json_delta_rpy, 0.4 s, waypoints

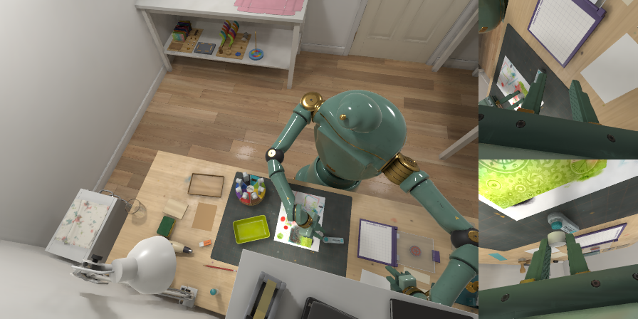R 487 200 829, -27 65 -71, -92 -38 0, 23. L 436 474 935, -32 -48 -82, 46 68 -57, 34. Base. Camera 845 187 2060, -24 -40 -89, -76 65 -9

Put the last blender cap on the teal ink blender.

{"right": {"position": {"x": -11.8, "y": 31.1, "z": -14.0}, "rotation": {"roll": 0.0, "pitch": 0.0, "yaw": 0.1}, "grip": 0.00}, "left": {"position": {"x": -0.2, "y": 0.0, "z": 0.1}}, "base": {"forward": 0.0, "left": 0.1, "turn_left": 0.0}}
